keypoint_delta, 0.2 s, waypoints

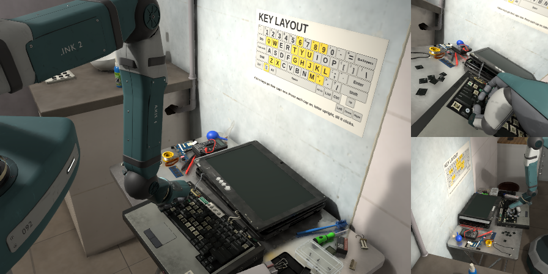R -93 658 724, -16 95 26, 81 -2 59, 6, tips 18 31 106, 18 60 108, 7 43 69. Base. Camera 695, 0 51 86, 100 0 0

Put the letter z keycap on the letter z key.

R499504503506502495498503491t500500499i500498499m500500500 B500500500
